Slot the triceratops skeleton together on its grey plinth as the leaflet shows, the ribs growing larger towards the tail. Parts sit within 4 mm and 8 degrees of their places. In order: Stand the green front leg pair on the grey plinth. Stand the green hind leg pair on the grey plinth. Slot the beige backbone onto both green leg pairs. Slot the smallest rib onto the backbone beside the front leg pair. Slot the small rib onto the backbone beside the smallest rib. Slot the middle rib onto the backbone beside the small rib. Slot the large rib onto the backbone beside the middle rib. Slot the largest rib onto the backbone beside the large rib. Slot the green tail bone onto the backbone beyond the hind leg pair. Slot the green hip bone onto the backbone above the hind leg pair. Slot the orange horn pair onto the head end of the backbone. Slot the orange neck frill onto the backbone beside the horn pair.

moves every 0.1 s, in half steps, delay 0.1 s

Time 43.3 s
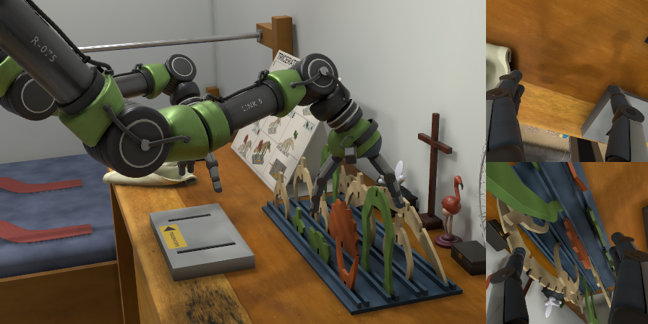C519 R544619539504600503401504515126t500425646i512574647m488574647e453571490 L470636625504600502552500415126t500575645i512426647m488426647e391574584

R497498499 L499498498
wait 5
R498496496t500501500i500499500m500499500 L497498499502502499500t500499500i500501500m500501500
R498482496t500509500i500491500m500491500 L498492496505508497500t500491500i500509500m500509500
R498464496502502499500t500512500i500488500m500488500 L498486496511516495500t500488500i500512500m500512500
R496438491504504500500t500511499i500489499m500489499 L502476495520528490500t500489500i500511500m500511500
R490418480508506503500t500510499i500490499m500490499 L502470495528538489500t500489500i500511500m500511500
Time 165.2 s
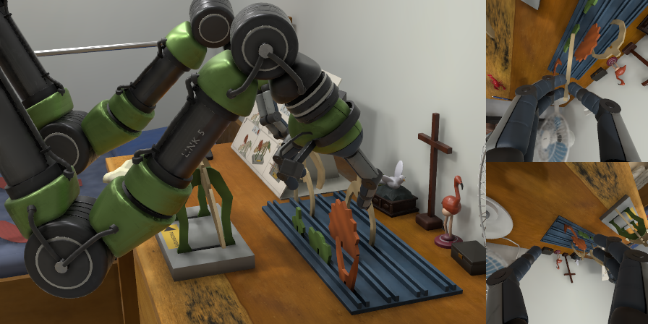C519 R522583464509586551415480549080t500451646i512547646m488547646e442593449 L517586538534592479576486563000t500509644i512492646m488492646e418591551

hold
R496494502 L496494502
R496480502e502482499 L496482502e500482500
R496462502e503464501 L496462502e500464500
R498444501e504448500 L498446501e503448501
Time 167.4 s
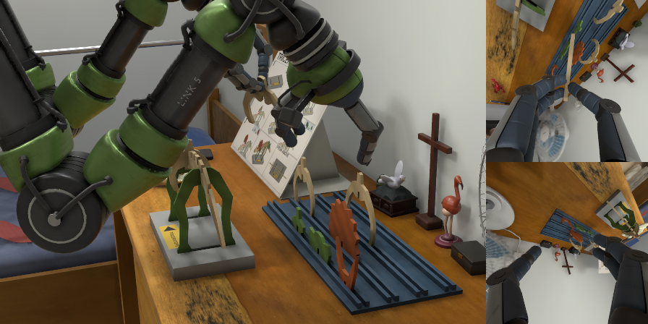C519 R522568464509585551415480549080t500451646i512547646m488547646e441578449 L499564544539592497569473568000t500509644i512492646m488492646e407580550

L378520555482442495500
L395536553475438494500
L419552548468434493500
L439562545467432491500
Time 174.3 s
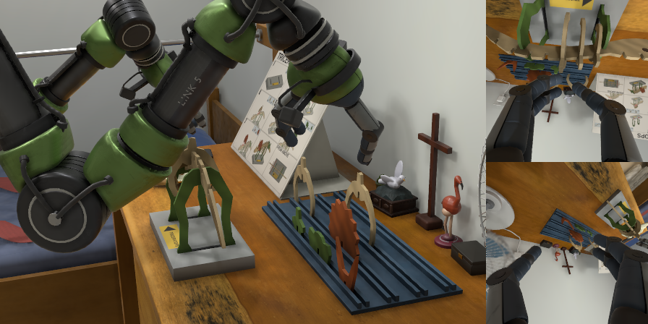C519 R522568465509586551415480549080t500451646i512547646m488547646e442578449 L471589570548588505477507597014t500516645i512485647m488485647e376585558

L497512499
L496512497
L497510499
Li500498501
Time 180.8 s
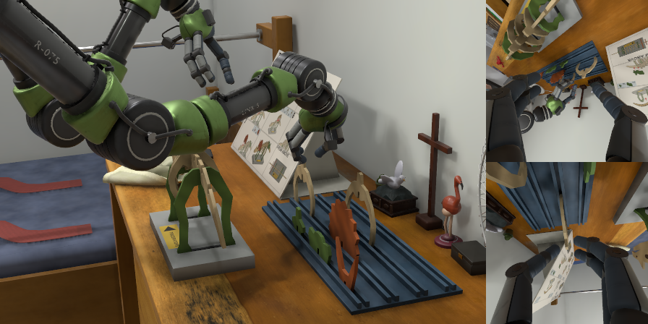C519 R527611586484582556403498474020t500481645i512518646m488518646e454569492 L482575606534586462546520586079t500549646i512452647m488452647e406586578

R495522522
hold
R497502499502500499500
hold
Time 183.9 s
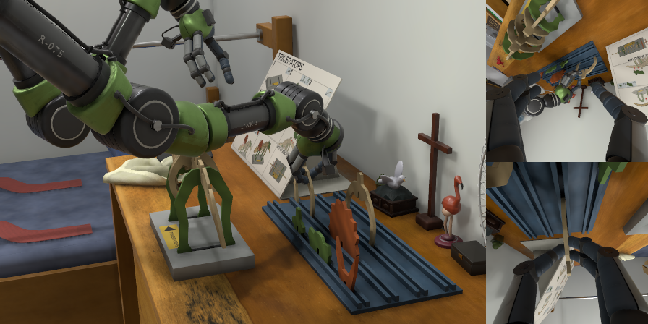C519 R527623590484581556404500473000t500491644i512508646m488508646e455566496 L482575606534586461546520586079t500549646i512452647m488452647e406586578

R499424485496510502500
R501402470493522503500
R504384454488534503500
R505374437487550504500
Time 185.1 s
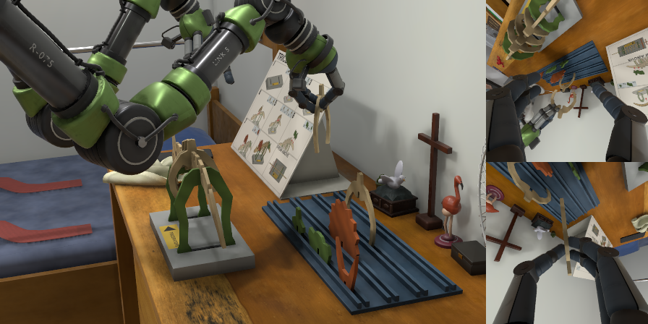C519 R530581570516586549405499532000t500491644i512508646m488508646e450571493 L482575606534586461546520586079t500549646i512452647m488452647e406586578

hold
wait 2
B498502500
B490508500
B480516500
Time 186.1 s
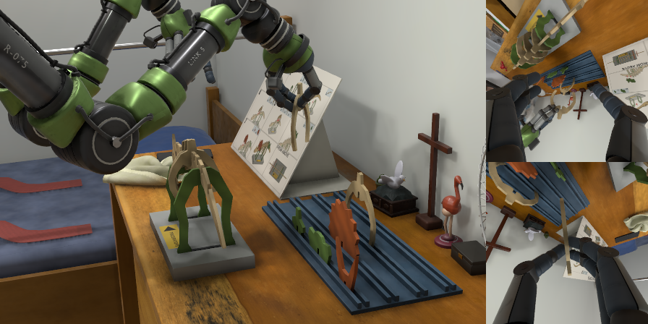C519 R514581576515585550405498532000t500491644i512508646m488508646e429571502 L466575613534586462546520586079t500549646i512452647m488452647e385586586

B451540500
B453538500
B458534500
B464529500
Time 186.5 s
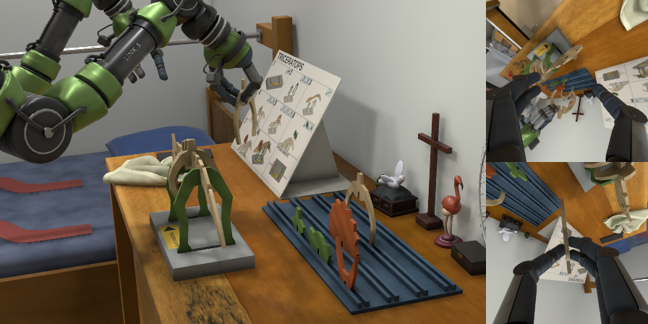C519 R491581587516586549405499532000t500491644i512508646m488508646e411571510 L443575624535585461546520586079t500549646i512452647m488452647e367586595

B472523500
B482515500
B492506500
hold
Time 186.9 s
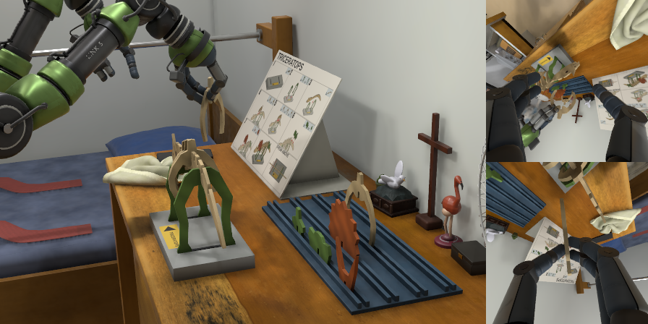C519 R476580593516586549405499532000t500491644i512508646m488508646e396571516 L428575630535585461546520586079t500549646i512452647m488452647e352585601

hold
hold
hold
hold
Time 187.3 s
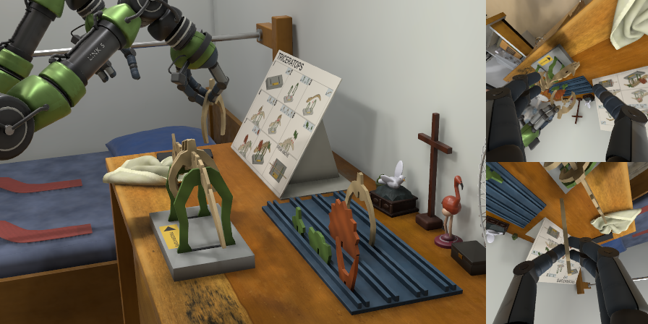C519 R478581592515586549405498533000t500491644i512508646m488508646e396571516 L430575629534586462546520586079t500549646i512452647m488452647e352585601

hold
hold
hold
hold
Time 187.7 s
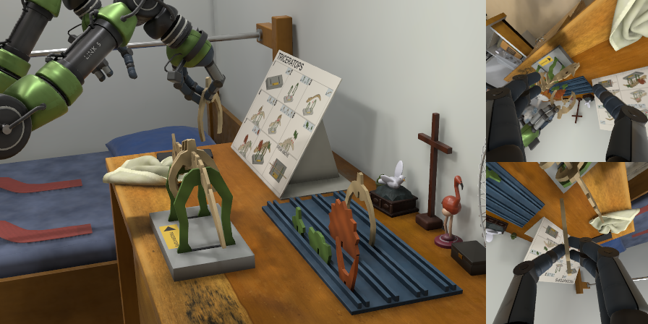C519 R476581593516586549405499532000t500491644i512508646m488508646e395571517 L428575630535585461546520586079t500549646i512452647m488452647e351586601

hold
hold
hold
R503490483501506497500
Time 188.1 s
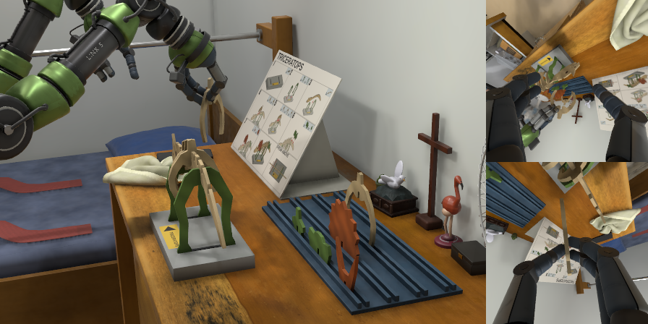C519 R477581593516586549405498532000t500491644i512508646m488508646e396571516 L429575630534586461546520586079t500549646i512452647m488452647e352586601

R511482463499514494500
R520468435500526491500
R523456414501538488500
R517444392502550486500 L500498496
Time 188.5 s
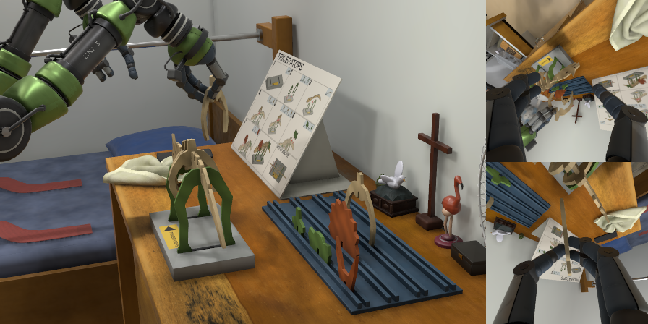C519 R478578588521585548408501539000t500491644i512508646m488508646e395572515 L428575630534586461546520586079t500549646i512452647m488452647e352586601

R505440378503560488500
R483444377506570490500
R461458388511574495500
R438488412513576500500
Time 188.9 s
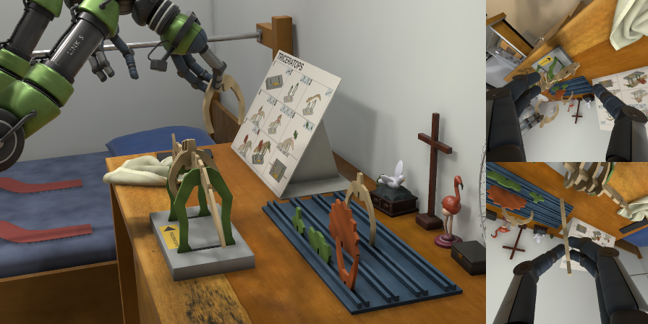C519 R481569569541582540425506566000t500491644i512508646m488508646e393575511 L429575630534586461546520586079t500549646i512452647m488452647e352586601

R423524437516572506500
R428570466513558509500
R443602488509544509500
R464612499503526507500t500520489i500481490
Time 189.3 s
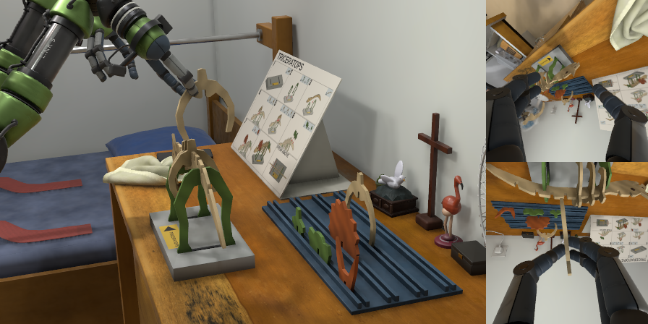C519 R470571557554580527458498591000t500491644i512508646m488508646e386580509 L428575630534586461546520586079t500549646i512452647m488452647e352586601

R480600501502514504500
R489580501
R495560498500502500500
R496536497
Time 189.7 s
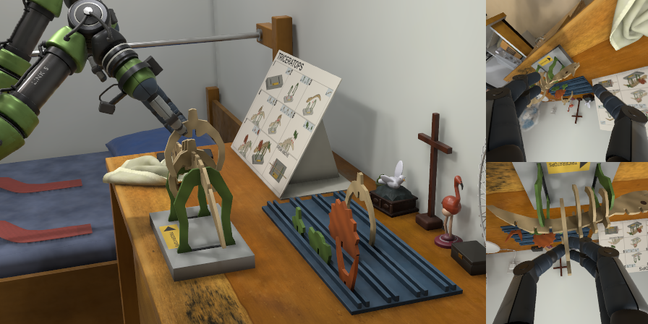C519 R466589557555581522469495595000t500491644i512508646m488508646e379583505 L429575630534586461546520586079t500549646i512452647m488452647e352585601

hold
hold
hold
hold
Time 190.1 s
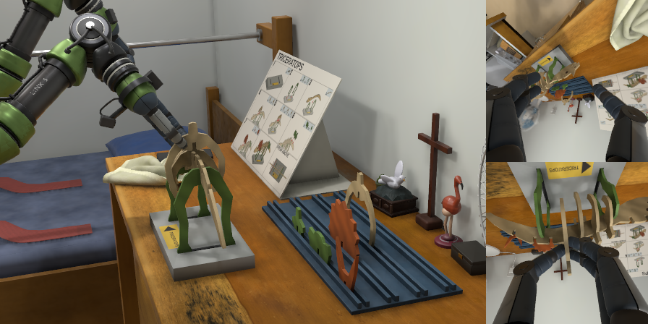C519 R465593557555581521470496595000t500491644i512508646m488508646e378584503 L428575630534586461546520586079t500549646i512452647m488452647e352585601

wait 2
R499500498
R500502500
R502508499
R499514498
R498518496
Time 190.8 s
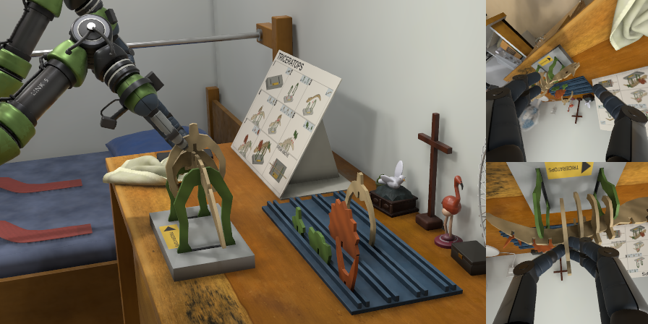C519 R466594558555581521469496595000t500491644i512508646m488508646e378584503 L428575630534586461546520586079t500549646i512452647m488452647e352586601

R498518496
R498516496
R499516498501500502500t500520490m500480489
R499516498500500504500
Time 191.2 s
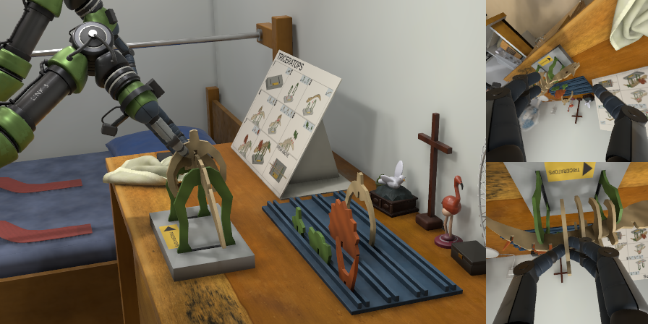C519 R466597557555581521469496595000t500491644i512508646m488508646e377585502 L428575630534586461546520586079t500549646i512452647m488452647e352585601

R499518498499500507500
R501518497499500507500
R501520497
R501520497
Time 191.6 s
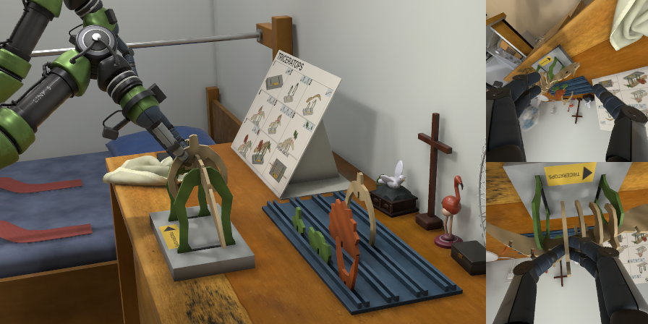C519 R466600558552583521470495595000t500491644i512508646m488508646e378585502 L428575630534586461546520586079t500549646i512452647m488452647e352585601

R498518496
R498514496
hold
R498502496500500500500
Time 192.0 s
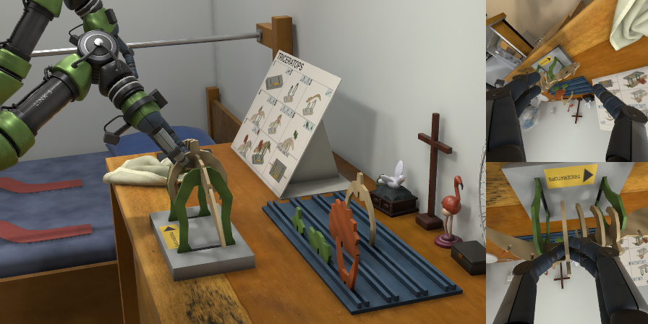C519 R466602557552583521470495595000t500491644i512508646m488508646e377585502 L428575630534586461546520586079t500549646i512452647m488452647e352585601

R498498496501500497500
hold
hold
hold
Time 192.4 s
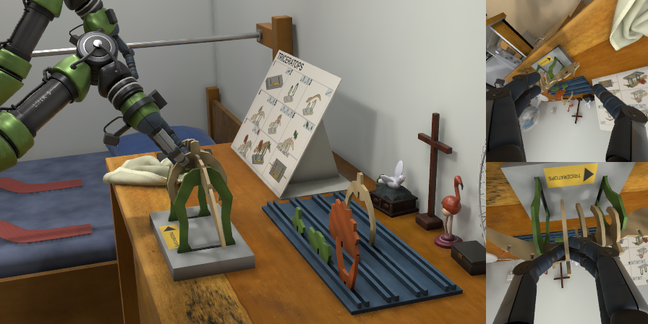C519 R466602557553582522470495595000t500491644i512508646m488508646e377585501 L429575630534586461546520586079t500549646i512452647m488452647e352586601

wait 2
Rt500511495i500490495m500490495
Rt500499500i500499500m500499500
Rt500498500i500501500m500501500
Rt500498500i500503500m500502500
Rt500497500i500504500m500503500
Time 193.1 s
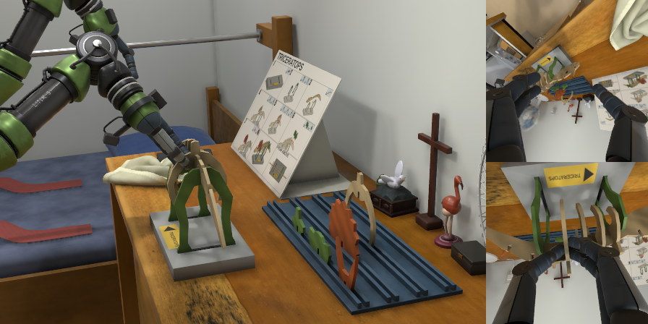C519 R466602557553582522470495595003t500489645i512509646m488509646e377585501 L428575630534586461546520586079t500549646i512452647m488452647e352585601

Rm500503500
Ri500503500m500503500
Rt500498500m500503500
R498490496i500502500
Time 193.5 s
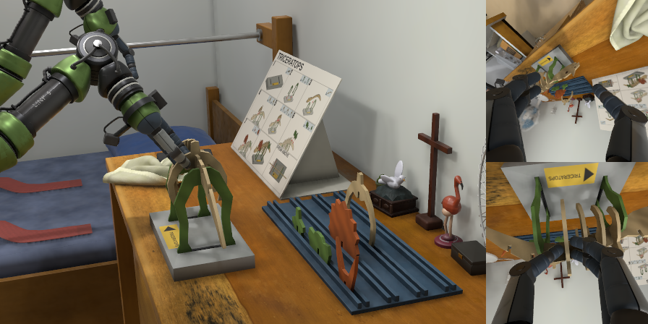C519 R466602557553582521470495595010t500486645i512513646m488513646e377585501 L429575630534586461546520586079t500549646i512452647m488452647e352586601

R498478496t500498500
R498462496
R499452498m500501500
R500440500500496500500t500497500i500503500m500504500
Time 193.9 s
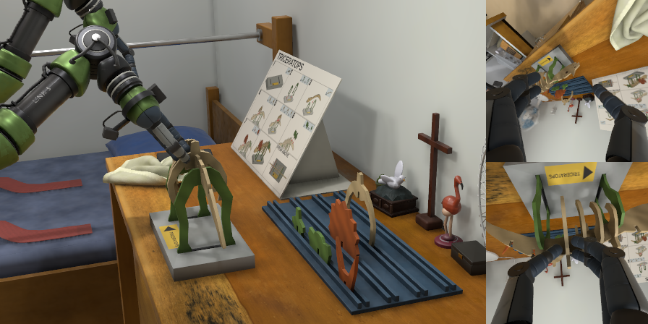C519 R466598557553582522470495595014t500484645i512515646m488514646e377585502 L428575630534586461546520586079t500549646i512452647m488452647e352586601

R502428504499492503500
R512426512497478508500i500503500
R527434523495460513500
R540456532493444517500
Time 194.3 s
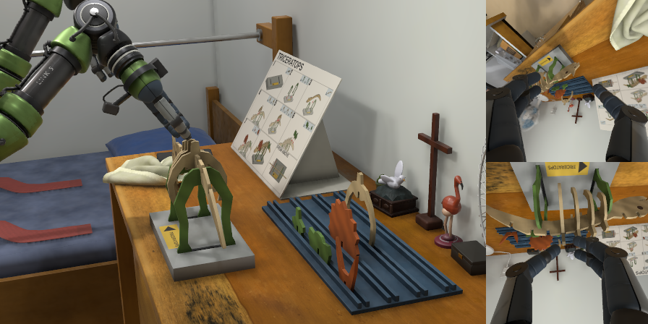C519 R467587559549584525463495593020t500481645i512518646m488518646e381583505 L428575630534586461546520586079t500549646i512452647m488452647e352586601

R547480537493436517500
R550500538494432514500
R549514536495430513500
R547518533498432510500
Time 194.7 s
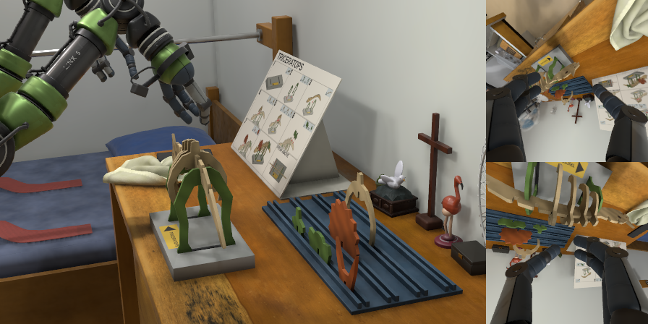C519 R475584566529589535432493573020t500481645i512518646m488518646e390578509 L429575630534586461546520586079t500549646i512452647m488452647e352586601

R543520528501438506500
R535518523504450503500
R526516516503462501500
R516510510503476501500
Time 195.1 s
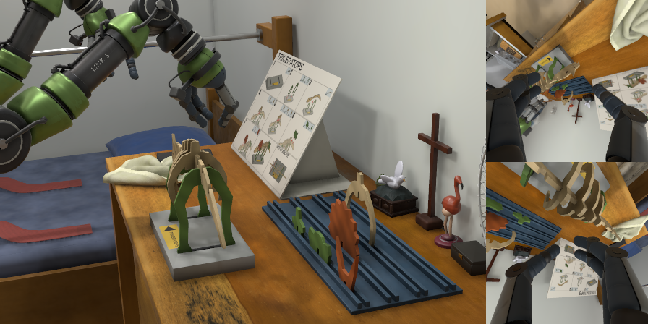C519 R482588571512590542411490545020t500481645i512518646m488518646e397574509 L429575630534586461546520586079t500549646i512452647m488452647e352586601

hold
hold
hold
hold
B502498500
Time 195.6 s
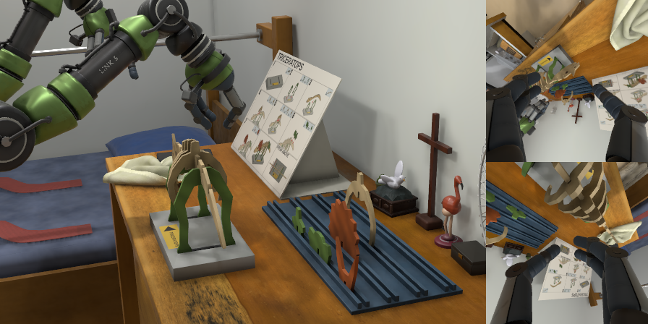C519 R483589573508590543408489538020t500481645i512518646m488518646e399573508 L428575630534586461546520586079t500549646i512452647m488452647e352586601

B509492500
B520484500
B530476500
B538469500
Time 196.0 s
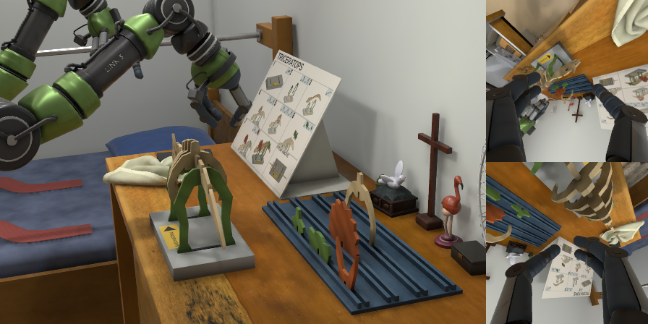C519 R488588571509590543408490538020t500481645i512518646m488518646e404573506 L433575627535585461546520586079t500549646i512452647m488452647e356585599

B544464500
B547462500
B548461499
B546462499
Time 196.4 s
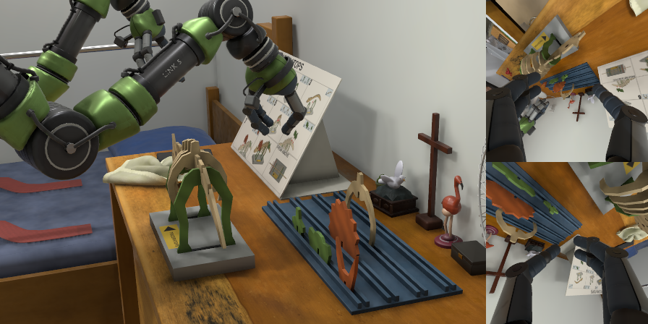C519 R513589559508590544408489539020t500481645i512518646m488518646e425573497 L459575616534586462546520586079t500549646i512452647m488452647e378585590

B543466500
B536471500
B528477500
B519484500
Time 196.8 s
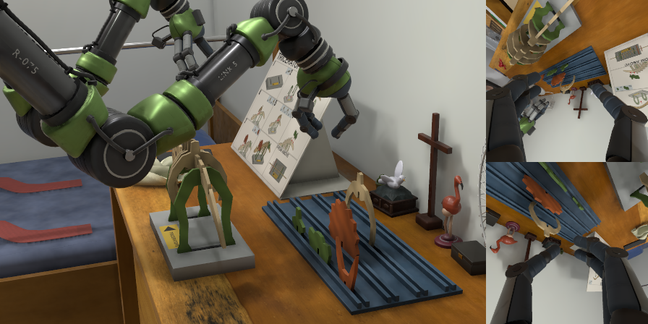C519 R533589550508590544408489539020t500481645i512518646m488518646e447573488 L479575607534586462546520586079t500549646i512452647m488452647e399586580

B509493500
hold
hold
hold
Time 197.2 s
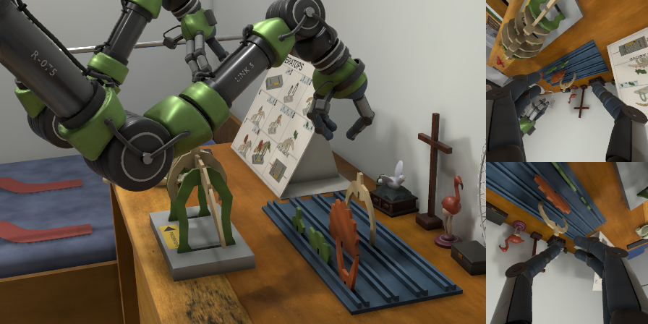C519 R536588549508590544408489539020t500481645i512518646m488518646e452573485 L482575606534586462546520586079t500549646i512452647m488452647e405586578

hold
hold
hold
hold
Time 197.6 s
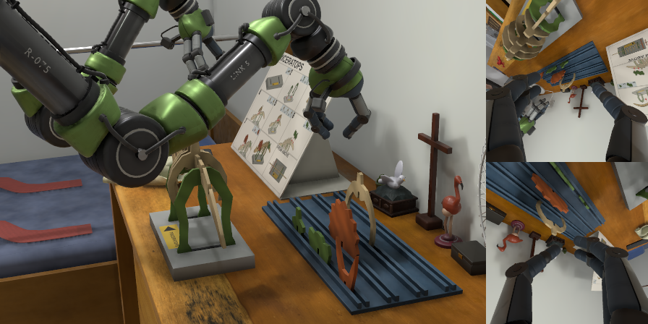C519 R537589549508590543408489539020t500481645i512518646m488518646e453573485 L482575606534586461546520586079t500549646i512452647m488452647e405585578

hold
hold
R500502500500492500500
R509510500498484501500 L499498498
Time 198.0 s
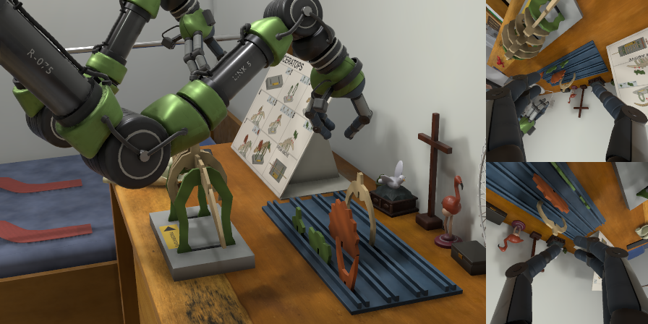C519 R537589549508590543408489539020t500481645i512518646m488518646e453573485 L482575606534586461546520586079t500549646i512452647m488452647e406586578

R519522502499470503500
R525530506500460500500
R530538508504448498500
R536544509506440495500
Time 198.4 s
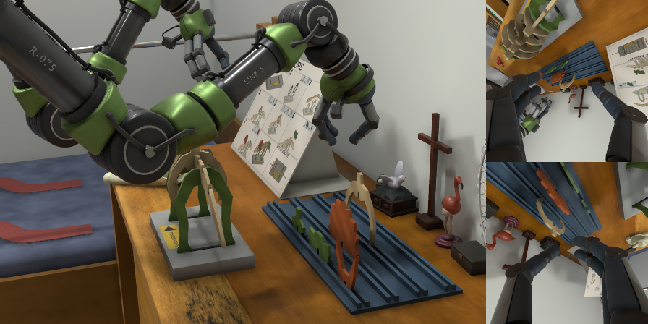C519 R540593550499590543403489521020t500481645i512518646m488518646e455572485 L483575606534586461546520586079t500549646i512452647m488452647e406585578

R539548512509438491500
R542552513512442488500
R539556512513454485500
R535556508513466485500
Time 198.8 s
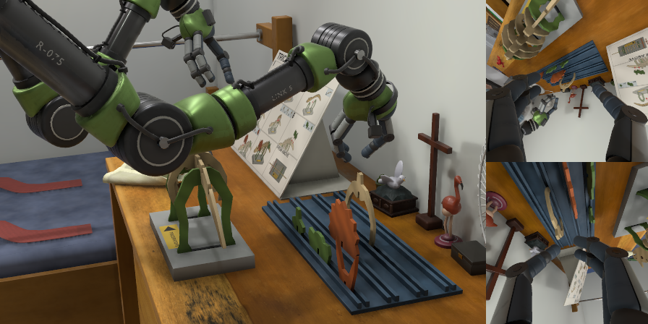C519 R547601553487588545401493486020t500481645i512518646m488518646e461568483 L482575606534586461546520586079t500549646i512452647m488452647e406585578

R522552505510478489500
R513542500
R504528498
R499512498
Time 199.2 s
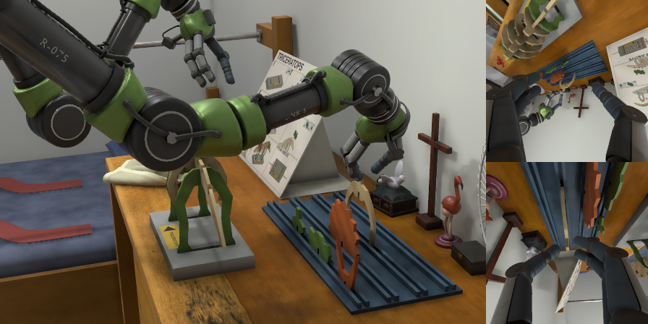C519 R551610554486587548404500473020t500481645i512518646m488518646e465566482 L483575606534586461546520586079t500549646i512452647m488452647e406585578

hold
hold
hold
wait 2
R497510499500498500500
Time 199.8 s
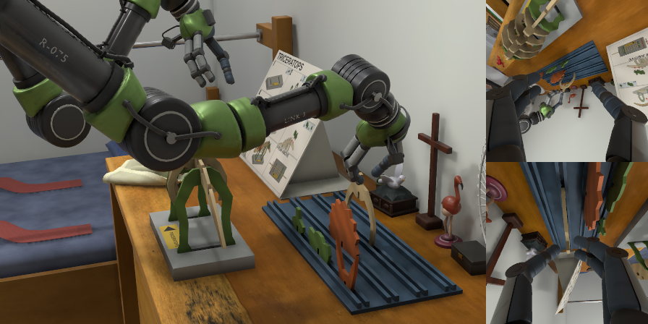C519 R551611554487587548404500473020t500481645i512518646m488518646e465566482 L483575606534586461546520586079t500549646i512452647m488452647e406585578

R496522500t500503500i500496500m500497500
R496532500t500502499i500498499m500498499
R496536500t500510496i500492497m500492497
R497536499t500501500i500499500m500499500
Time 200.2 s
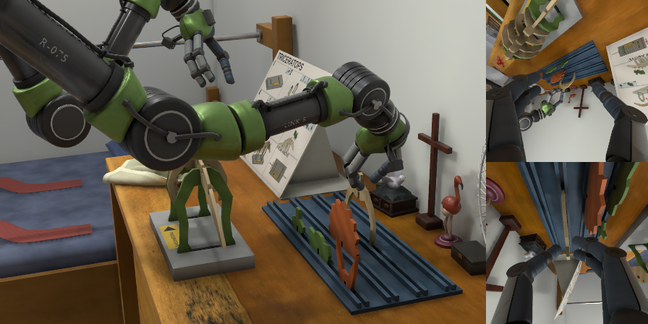C519 R551615554486587548404500472015t500483644i512516646m488516646e465566482 L483575606534586461546520586079t500549646i512452647m488452647e406585578

R497532499t500508497i500493498m500494498
R498522496t500497503i500502502m500501502
Rt500503499i500497499m500497499
Rt500508497i500493498m500494498
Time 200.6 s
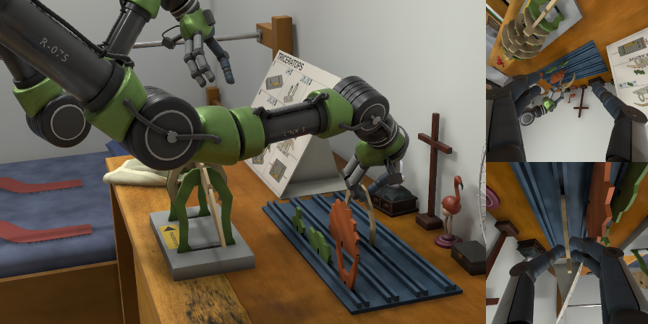C519 R550620554486587548404500472008t500488644i512512645m488513645e465566482 L483575606534586461546520586079t500549646i512452647m488452647e406585578

R497498499t500501501i500498501m500499501
Rt500494503i500504502m500504502
Rt500503499i500497499m500498499
Rt500516492i500487494m500488495
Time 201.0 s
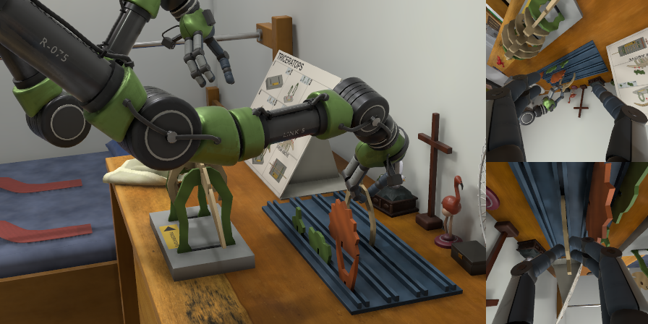C519 R550620554486587548404500472008t500487645i512512646m488513646e465566482 L483575606534586461546520586079t500549646i512452647m488452647e406585578

Rt500523487i500481491m500482492
Rt500519490
Ri500484493
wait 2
R498484496
R498468496
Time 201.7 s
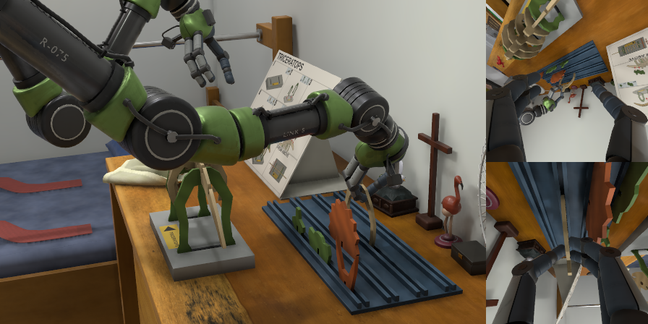C519 R550620555486587548404500472000t500492643i512509645m488509644e465566482 L483575606534586461546520586079t500549646i512452647m488452647e406585578

R496448497500502500500
R493432495498506501500
R486410489494516501500
R480392481491528500500
